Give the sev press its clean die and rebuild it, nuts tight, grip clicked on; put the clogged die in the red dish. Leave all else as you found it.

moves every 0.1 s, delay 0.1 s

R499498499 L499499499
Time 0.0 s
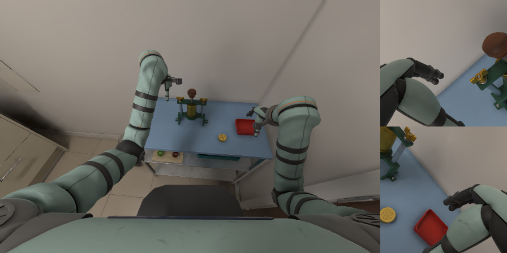C555 R563605326500600500501500600081t513490603i518589604m503590605e581618261 L475598368500600500500500400081t513510603i518411604m503410605e449601294

R496497501500498500500e505497503 L501498495500501500500e497501499
R491496504500495500500e513493507 L503498488500502500500e494503498
R483493509500491500500e519488514 L505498479500504500500e491507495
R475491514500488500500e516485522 L508497470500506500500e490509492
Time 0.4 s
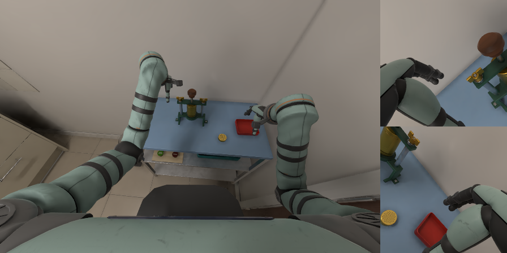C555 R561604328500600500495500600081t513490603i518589604m503590605e583617263 L477598365499600500498500400081t513510603i518411604m503410605e448602293

R471489517500485500500 L511497463500507500500e489510490
R468488519500483500500 L513497459499508499500e488509491
R466488519501483501500 L512497459499509499500e488508492
R468489518501484501500 L511498461499509500500e489506494
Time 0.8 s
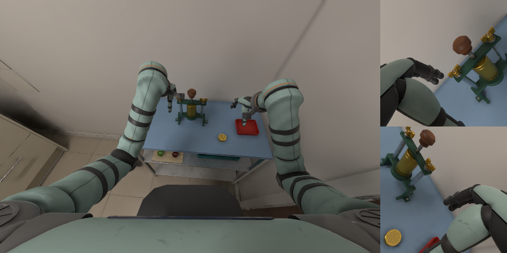C555 R548600336501600499473501596081t513490603i518589604m503590605e585611274 L482597349500600501487501401081t513510603i518411604m503411605e443606289

R474490514501486500500 L509498468499507500500e490503497
R482492510500490500500 L506498477499504500500e490500500
R490495505500494501500 L504498486499502500500e492498502
R496497501
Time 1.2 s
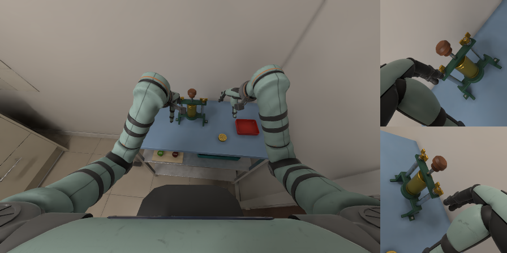C555 R538597342500600499455501590081t513490603i518589604m503590605e579607283 L485597337500600501478501402081t513510603i518411604m503410605e439608287

R500498499501500500500
hold
hold
hold
R499498499
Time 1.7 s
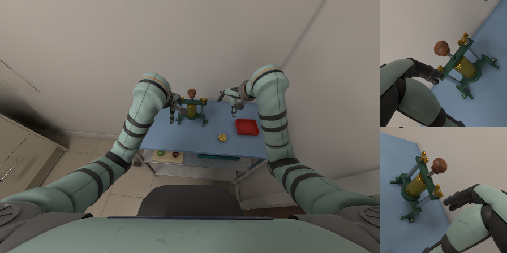C555 R538597343500600500455500589081t513490603i518589604m503590605e579607283 L486597336500600500478500403081t513510603i518411604m503410605e438607287

R499497498 L500497498
hold
hold
L499498498
B502504497
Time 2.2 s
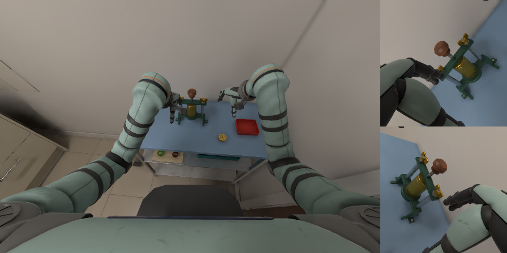C555 R538597342500600500455500589081t513490603i518589604m503590605e579607284 L486597336500600500478500403081t513510603i518411604m503410605e438607287

B509513489
B518525480
B525535471
B530543465
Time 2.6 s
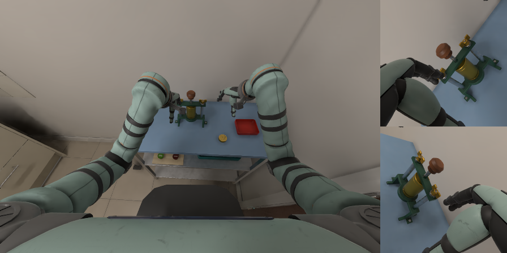C555 R537597343500600501455499589081t513490603i518589604m503590605e577607285 L484596337499600501478500403081t513510603i518411604m503410605e436607288

B533547462
B533546463
B530541467
B524533473
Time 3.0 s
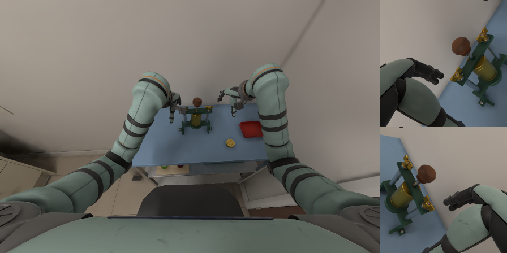C555 R538597342501600500455500589081t513490603i518589604m503590605e582607282 L486597336500600500478500403081t513510603i518411604m503410605e442607285

B517523481
B508511490
hold
hold
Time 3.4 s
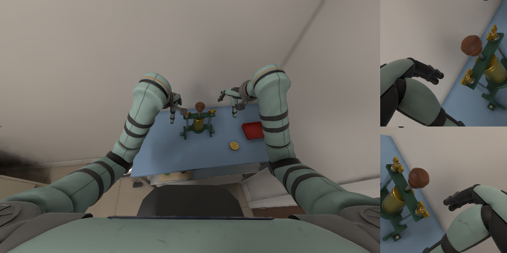C556 R539597341500600500455500589081t513490603i518589604m503590605e581607281 L487597335500600500478500403081t513510603i518411604m503410605e440607286

hold
hold
hold
hold
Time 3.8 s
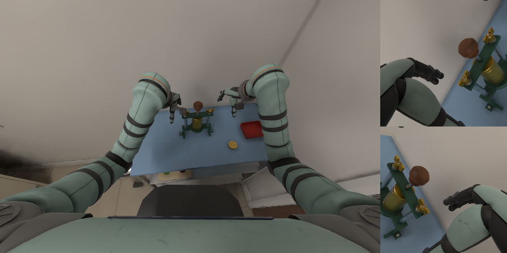C555 R538597343500600500455500589081t513490603i518589604m503590605e578607284 L485596336500600500478500403081t513510603i518411604m503410605e437607288

hold
L501498497
hold
hold
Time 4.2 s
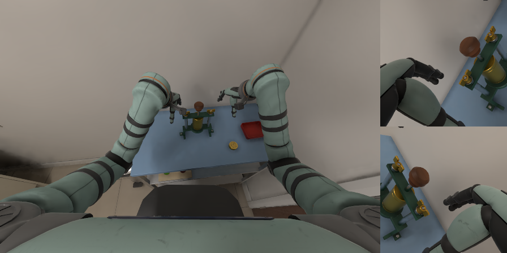C555 R538597342500600500455500589081t513490603i518589604m503590605e579607283 L486597336500600500478500403081t513510603i518411604m503410605e438607287

Lt509494502i500496498m500498500
Lt536473499i501487494m500491498
Lt549447486i503476485m500482495
Lt537429469i504474482m500471488
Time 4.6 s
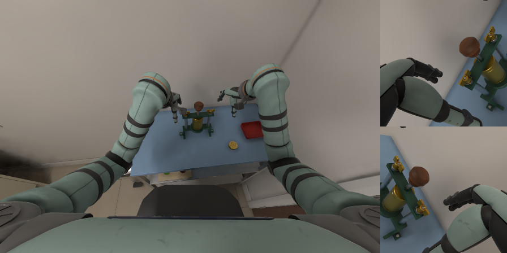C555 R538597342500600500455500589081t513490603i518589604m503590605e579607283 L486597336500600500478500403079t537496605i518404601m503405604e438607287

Lt501427460i504481483m500474486
Lt486452471m500484489
Lt485478487i501497497
Lt491495499i498503503m500501501
